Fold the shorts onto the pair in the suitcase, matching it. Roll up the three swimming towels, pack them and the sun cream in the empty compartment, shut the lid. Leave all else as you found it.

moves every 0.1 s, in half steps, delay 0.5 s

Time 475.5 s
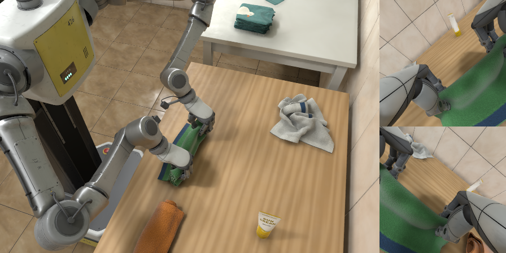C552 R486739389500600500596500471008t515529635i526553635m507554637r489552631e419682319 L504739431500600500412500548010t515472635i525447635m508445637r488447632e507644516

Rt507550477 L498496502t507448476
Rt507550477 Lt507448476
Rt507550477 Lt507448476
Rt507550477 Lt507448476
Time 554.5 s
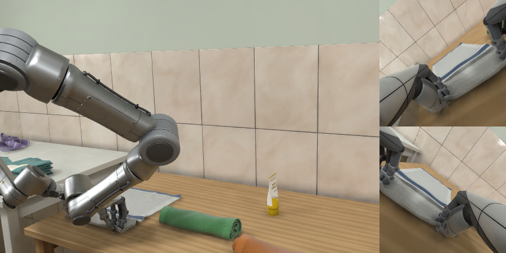C511 R432641580513597521553476581001t516538635i525555636m507556636r489552631e478555510 L393641607513597521447525419005t516464635i526442636m507444637r489449632e303561614

Rt506545475 Lt506457477
R499502496t506545475 L499504496498500501500t506457476m496517491
R493498488494500502500t507546474 L493500488494500502500t506456477i495525487m496518491e502494506
R488492479491500505500t507546474 L486494480491500505500t506457477
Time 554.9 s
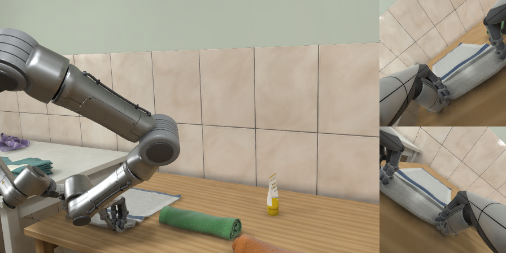C511 R432641580513597521553476581000t517542635i526555636m510556636r489552631e478555510 L393641607513597521447525419002t517462634i525444636m508443637r489449632e303561614

R488486479488500509500t507546474 L485488476488500509500t506457476
R490480485483500511500t507546474 L489482481483500511500t506457476m498519490
R497478499476500515500t507546474e520456518 L497480497476500515500t506457476
R507480512473500519500t507546474e522444526 L506480511473500519500t506457476
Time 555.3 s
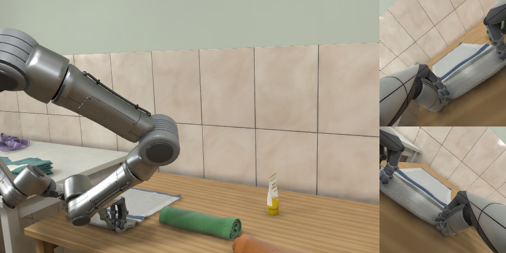C511 R432641580513597520553476581000t517541635i526555636m509556636r489552631e478555510 L393640606513597520447524418001t517461634i524444636m509442637r489449632e303561614

R511482519471500519500t507546474 L511482517471500519500t506456476
R514486520469500520500t507546474 L514486520469500520500t506456476
R514488520469498520500t507546474 L512488521469500520500t506456476e532448529
R513490523471498519500t507546474 L513490523471500519500t506456476e536448527
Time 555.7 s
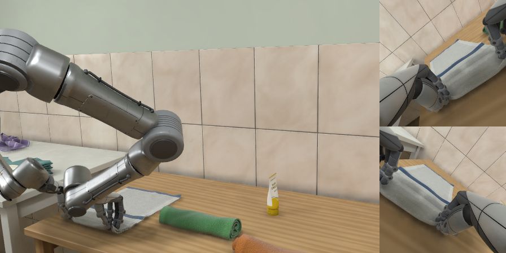C511 R430638576506599509554489583000t517541635i526555636m509556636r489552631e480553510 L390638602506599509446511417000t517460634i525444636m507443637r489449632e302558616

R515492524470500517500t507546474 L514492525471500519500t506456476e540454521
R516494526470500517500t507546474 L516494526471500519500t506456476e544458516
R517496528471500519500t507546474 L517496528471500519500t506456476
R519500527471502519500t507546475 L517498528471500519500t506456476
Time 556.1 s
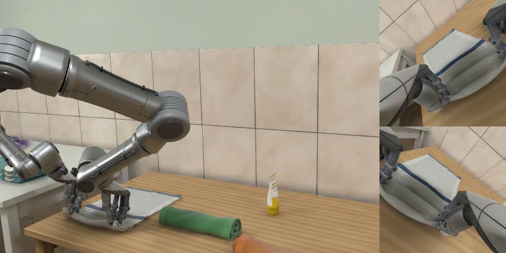C511 R432635579491599486554517583000t517541635i526554636m509556636r489552631e485541515 L392635605491599486446484417000t517460634i525444636m507444637r489449632e306549622

R519504529470502517500t507546475 L517504530471498519500t506456476
R519508529472500517500t507546474 L519508529473498519500t506456476
R515508529476500515500t507546474 L516510526476500515500t506456476
R513510523481500511500t507546474i492474486e461512540 L515510522479500512500t506456476
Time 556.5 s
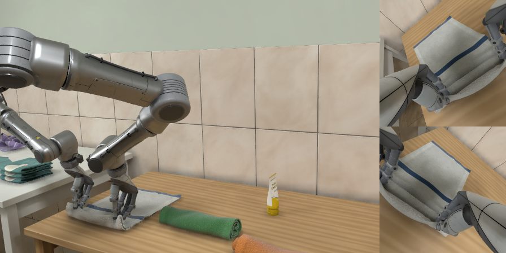C511 R434634583479592467550539577000t517541635i526554636m509556636r489552631e485531524 L395634609479592468450461423000t517460634i525444636m507444637r489449632e314538627

R508508516486500509500t507546474e467514532 L510508515485500510500t506456476
R505506509489500506500t507546474 L505504509492500507500t506456476
R503502501t507546474 L501502502497500503500t506456476
Rt507546474 Lt506456476
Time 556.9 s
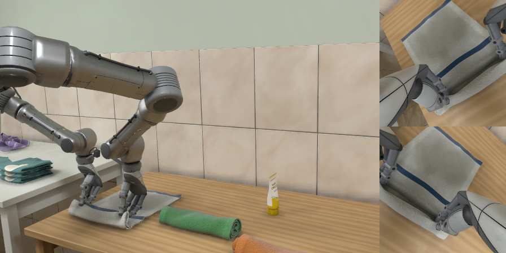C511 R439635590465577446542564564000t517542635i526555636m509556636r489552631e479526534 L399635616465577446458436435000t517460634i525445636m507444637r489449632e325534627

R499498498500500500500t507546474 Lt506456476
R499498498t507546474 Lt506456476
Rt507546474 Lt506456476
Rt507546474 L500498500t506456476
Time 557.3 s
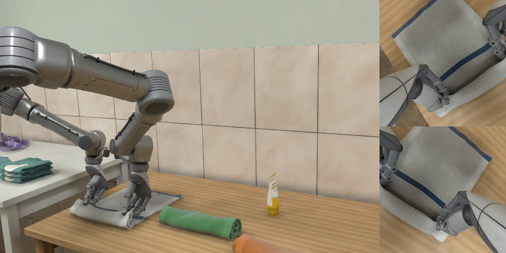C511 R440637593460568439537573557000t517542635i526555636m509557636r489552631e473529540 L401636619461568438463427443000t517460634i524445635m507444637r489449632e334536624

R501498504t507546474 L501498504t506456476
R505498507t507546474 L502498506t506456476
R505500509t507546474 L505500507t506456476
R505500507t507546474 L505500507t506456476
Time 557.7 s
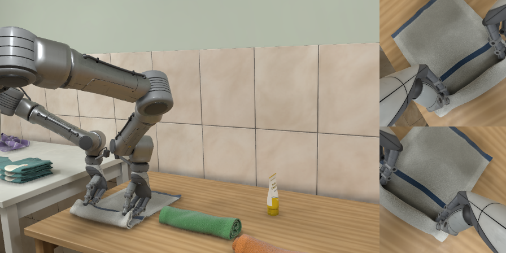C511 R440636593460568439537573557000t517542635i526555636m509557636r489552631e473529540 L401636619461568438463427443000t517460634i524445635m507444637r489449632e334537623

R501498504t507546474 Lt506456476
Rt507546474 Lt506456476
Rt507546474 Lt506456476
Rt507546474 Lt506456476
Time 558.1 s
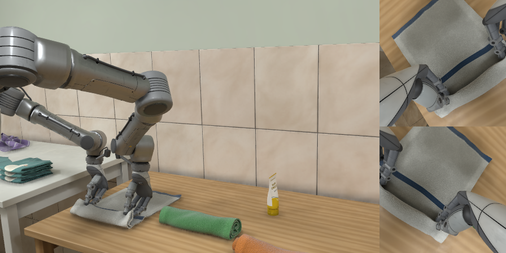C511 R441637595460568439537573557000t517542635i526555636m509557636r489552631e472529541 L402637620461568438463427443000t517460634i524445635m507444637r489449632e335537623

Rt506544476i492474487m496486493 Lt506457477i495524488m498517491
R500496500502500499500t504531485i495485493m497493496r500506501 L500496500502500499500t503470487i497513493m499508494r500494500
R501496502504500499500t500504496i499504498m498507498r500512500 L501494502t500494497i500494500m499491499r500486500
R503494501t498487499i500515500m499514499r500524502 L501494502504500499500t498510500i501483500m499482500r500481501
R502494499503500497500t497484500i502515499m499516500r500517500 L501496502t498514500i501483500m499485499r500488500
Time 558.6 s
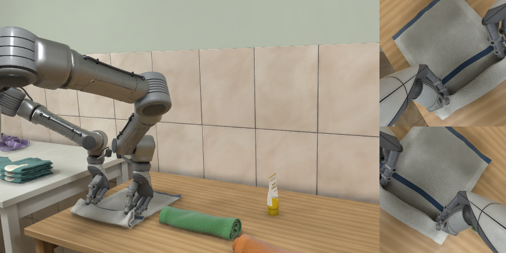C511 R442637596460568439537573557000t517542635i526555636m509557636r489552631e471530541 L402637621461568438463427443000t517460634i524445635m507444637r489449632e336537623

R501494502t497483501i501515499m500512501r500510499 L501496502503500497500t497515501i501486500m500489499r500490499
R501496502504500499500t499493500i500506499m500504500 L501494502t499506500i500495500m500497499r500495499
R501496502504500499500t500499500i500501500 L499494503504500499500t500501500i499500500
R501494502503500497500m500499500 L501494502504500499500t500499500i500502500m500501500
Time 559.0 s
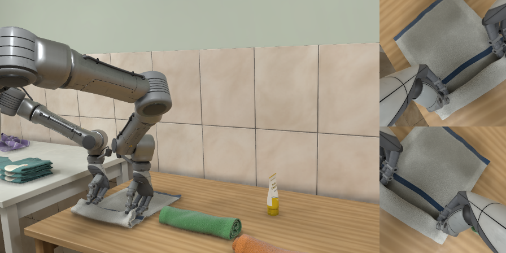C511 R442636596460569440538572558001t517543634i524560636m507560634r489560632e472530541 L403636622461569439462428442003t517459634i524440636m507439636r488439632e336537623

R504488505503500497500 L504490505503500497500e509490501
R509482512505500496500t500501500i500499500 L507482512505500496500e510486503
R511476519507500495500 L511474519507500495500
R513472523511500494500 L515470522511500494500
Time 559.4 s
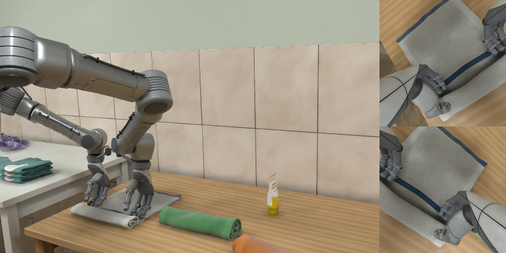C511 R443636597461571441539570560032t515526634i525575635m506574635r489574631e472529541 L403636623462571440461429441032t515473634i525425635m506426635r488427631e335536623

R515466524517500489500 L514468525517500489500
R515464522522500485500 L514464525522500485500
R514464520524500485500 L513464523524500485500
R511466519524500485500e514476493 L511466519526500484500
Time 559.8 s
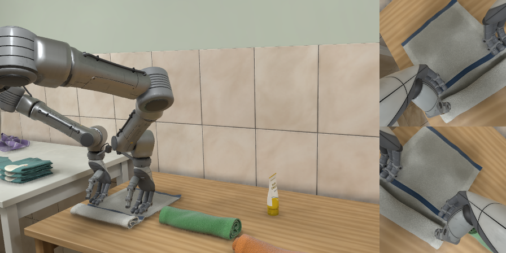C511 R444633600464574444541567562029t515528634i525574635m506573635r489574631e473527541 L405633625464574443460433438029t515472634i525427635m506426635r488426631e335534624

R510470515526500484500 L508470516525500482500
R507472512524500485500 L507472512523500483500
R503478509521500488500 L505478509520500486500
R501484504517500489500 L503484503517500489500
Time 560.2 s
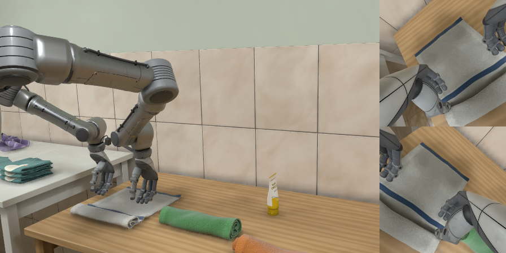C511 R448627606471584454546554570029t515528634i525573635m506573635r489574631e476521539 L409626632471584454454446429029t515472634i525427635m506427635r488426631e332529627

R500490500514500491500 L500490500512500491500e492502501
R500494500509500495500 L499494498508500493500e494502500
R499496498504500499500
hold
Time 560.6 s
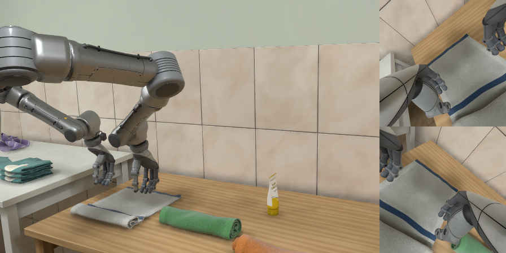C511 R451621611481594471551535579029t515528634i525573635m506573635r489574631e480517536 L411620636482594471449466421029t515472634i525427635m506427635r488426631e326526629

hold
hold
L497496499
Re498502505 Le504502500
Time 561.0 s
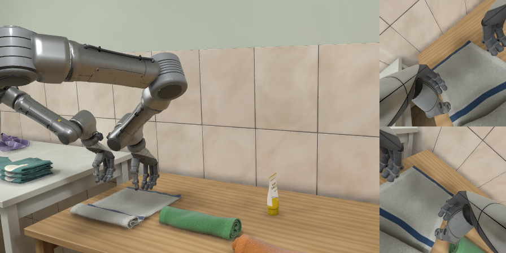C511 R451619612487597479553525581029t515528634i525573635m506573635r489574631e482518533 L412619637487597479447476419029t515472634i525427635m506427635r488426631e323526630

Re500502504 Le505504502
Re501506502 Le503508503
Re503508501 Le503510503
Re503508501 L499496498e501512504
R499496498e504510500 Le502514506
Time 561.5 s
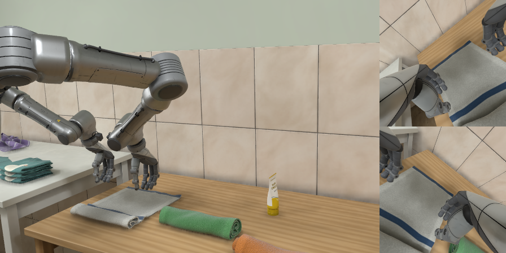C511 R451619611487597479553525581029t515528634i525573635m506573635r489574631e483518533 L412619637487597479447476419029t515472634i525427635m506427635r488426631e322526630

Re504512500 Le502514506
Re504512500 Le500516506
Re503512501 Le502516506
Re502514499 Le500518504
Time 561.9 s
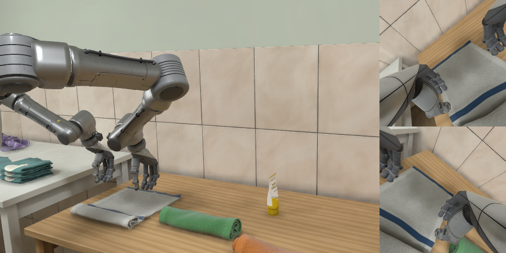C511 R451619611487597480553524581029t515528634i525573635m506573635r489574631e483519533 L412619637487597479447476419029t515472634i525427635m506427635r488426631e322527631

Re502512499 Le501514504
Re502512499 L499498498e503514503
Re502514499 Le503516503
Re500514500 Le503514503
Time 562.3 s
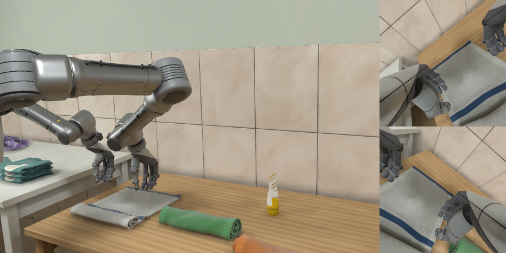C511 R451619611487597480553524581029t515528634i525573635m506573635r489574631e485521532 L412619637487597479447476419029t515472634i525427635m506427635r488426631e320530632

Re500512500 Le503514501
Re499510503 L499498498e503512501
R499500498 Le504510500
L497502499
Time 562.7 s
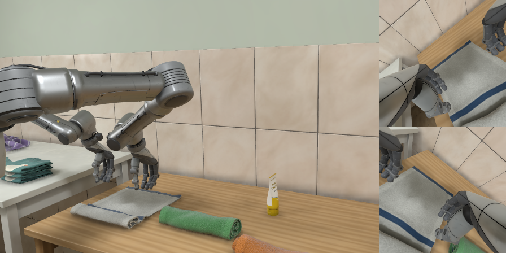C511 R451619611487597480553524581029t515528634i525573635m506573635r489574631e486523531 L412619637487597479447476419029t515472634i525427635m506427635r488426631e319533633

hold
hold
hold
R500500500t500499500i500501500m500501500 L500498500
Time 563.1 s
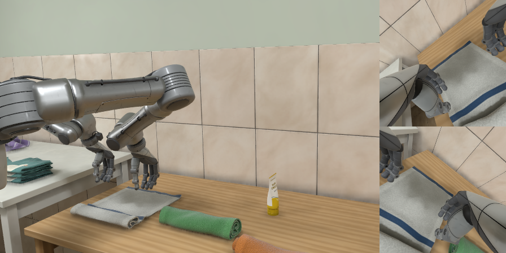C511 R451619611487597480553524581029t515528634i525573635m506573635r489574631e487525530 L412619637487597479447476419029t515472634i525427635m506427635r488426631e319535634

R505500509502500499500r500501500 L505498509502500499500t500501500i500498500m500499500r500498500
R511500519504500499500 L513498519504500499500
R518500532505498496500 L519500529504500499500i500499500r500499500
R524500540505498496500 L527502539506502498500
R530504551507498495500 L533504549507502495500
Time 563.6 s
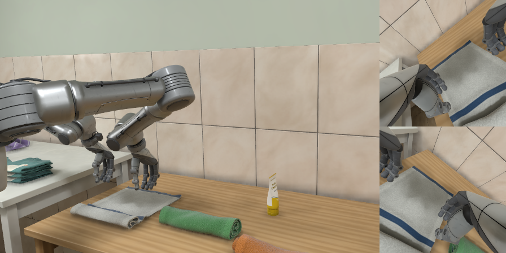C511 R451619611487597479553525581029t515528634i525573635m506573635r489574631e487526530 L412619637487597479447476419029t515472634i525427635m506427635r488426631e318536634

R534508558509496495500 L535508555508502493500
R532510557509496495500e478522532 L535512555509502495500
R530512553509498495500e477522530 L534514551509502495500e539518490
R529516549509498495500e477528525 L530514546509502495500e536516489
